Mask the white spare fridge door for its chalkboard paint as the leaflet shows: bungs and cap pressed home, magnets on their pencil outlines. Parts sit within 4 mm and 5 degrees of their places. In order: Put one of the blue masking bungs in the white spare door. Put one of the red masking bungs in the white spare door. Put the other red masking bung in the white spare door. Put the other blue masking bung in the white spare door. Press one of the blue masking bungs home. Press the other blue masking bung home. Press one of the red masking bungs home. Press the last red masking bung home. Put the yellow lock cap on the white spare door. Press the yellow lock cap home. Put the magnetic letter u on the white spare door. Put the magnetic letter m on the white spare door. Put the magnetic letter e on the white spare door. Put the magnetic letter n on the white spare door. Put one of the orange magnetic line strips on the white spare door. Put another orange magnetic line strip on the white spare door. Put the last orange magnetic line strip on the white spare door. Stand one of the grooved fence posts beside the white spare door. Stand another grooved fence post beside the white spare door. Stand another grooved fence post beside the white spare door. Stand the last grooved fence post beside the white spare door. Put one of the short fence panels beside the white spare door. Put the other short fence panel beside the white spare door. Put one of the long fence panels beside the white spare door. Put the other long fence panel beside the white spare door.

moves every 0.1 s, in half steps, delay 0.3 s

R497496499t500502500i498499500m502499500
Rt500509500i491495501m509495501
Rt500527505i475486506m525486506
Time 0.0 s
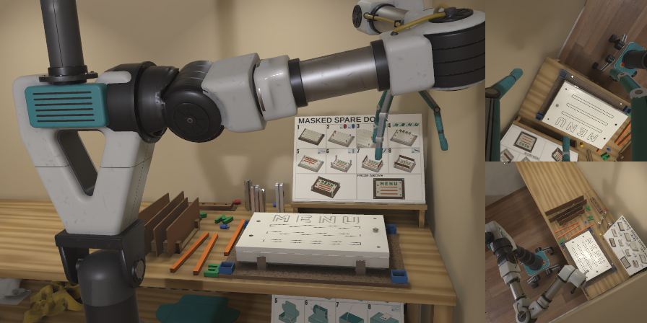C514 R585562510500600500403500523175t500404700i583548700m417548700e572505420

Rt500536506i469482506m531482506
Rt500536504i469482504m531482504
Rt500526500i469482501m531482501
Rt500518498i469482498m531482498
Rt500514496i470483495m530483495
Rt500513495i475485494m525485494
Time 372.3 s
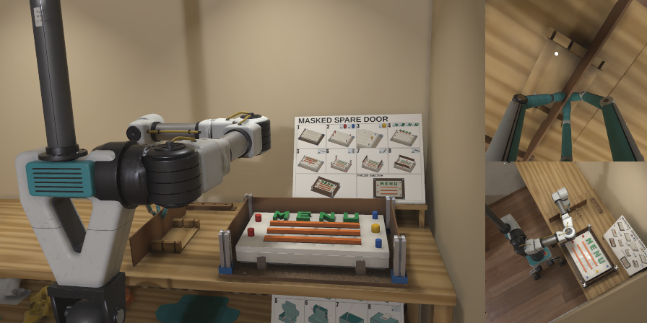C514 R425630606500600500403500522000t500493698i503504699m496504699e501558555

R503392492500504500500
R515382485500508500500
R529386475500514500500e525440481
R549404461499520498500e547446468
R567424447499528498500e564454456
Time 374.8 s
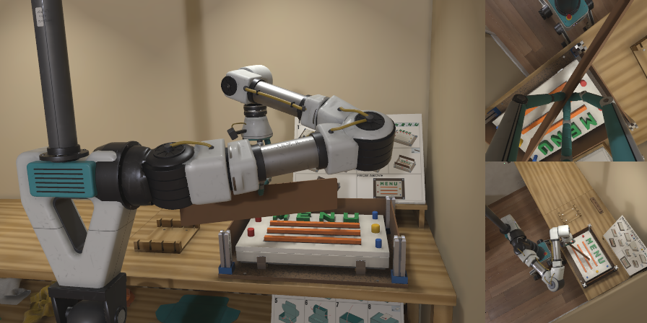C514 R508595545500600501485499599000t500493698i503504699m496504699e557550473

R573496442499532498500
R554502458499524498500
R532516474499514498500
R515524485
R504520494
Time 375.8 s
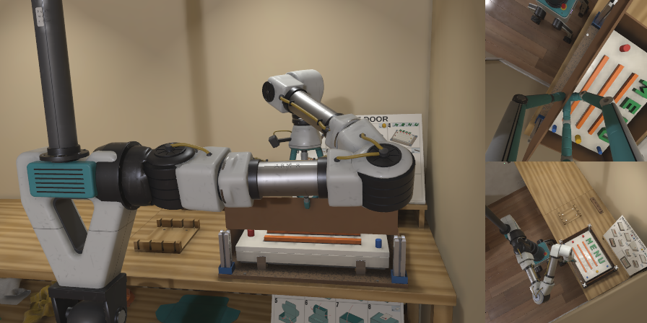C514 R534599526501600500522500597000t500493698i503504699m496504699e555557443

hold
R497498499499500498500
R496500502500500496500
R496506502
R494512500
R493512499
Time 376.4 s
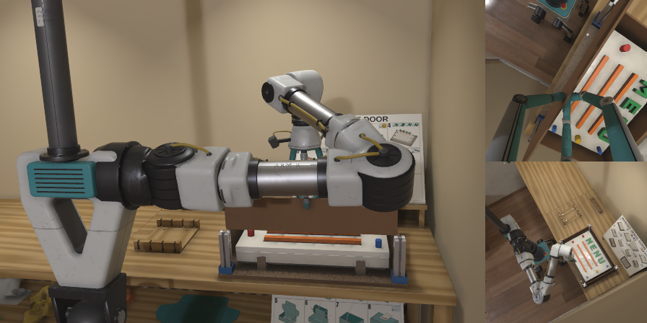C514 R534599526501600500522500598000t500493698i503504699m496504699e555557443

R493512499
R496514500
R499520498501498502500e497510488
R501530497e497512482
R501542497501500502500e495510478
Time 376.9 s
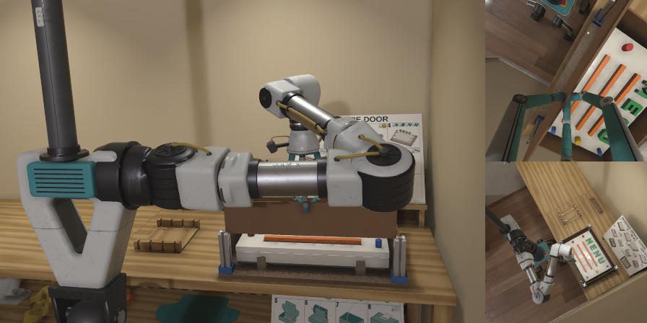C514 R534602526503600500522499598000t500493698i503504699m496504699e555558442

R499556498e495508476
R497566497501500502500e494508474
R497562497e493508477
R498550496
R497538499
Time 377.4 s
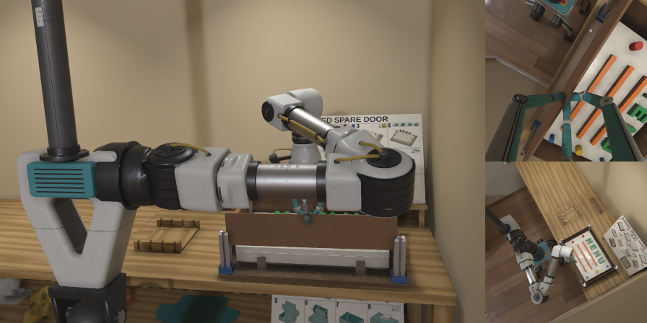C514 R534611526502600500522499598000t500493698i503504699m496504699e554559440

R497532499
R497528499
R497526499
R497516497
hold
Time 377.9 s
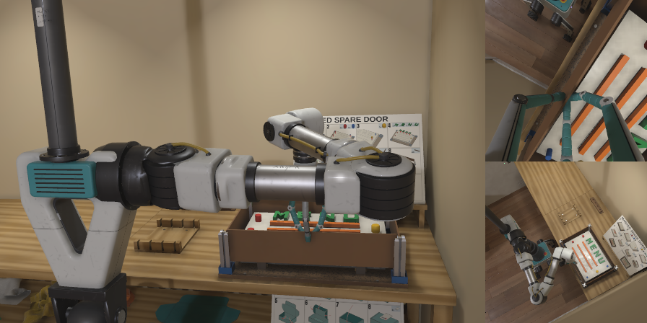C514 R534622526501600500522499598000t500493698i503504699m496504699e553560437

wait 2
R497500499t500519492i478486488m523486488
Rt500506498i492495497m508495497
Rt500499500i501500500m499500500
Rt500499500i501500500m499500500
Rt500499500i501501500m499501500
Rt500498500i501501500m499501500
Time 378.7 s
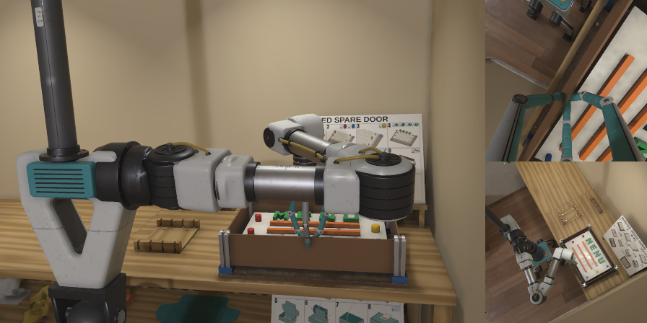C514 R534625526501600501522499598001t500492699i504504699m495504699e553560436

R497496499t500495500i506503500m495503500
Rt500487500i512505500m489505500
Rt500484500i516507500m485507500
Rt500483500i516508500m484508500
Rt500491500
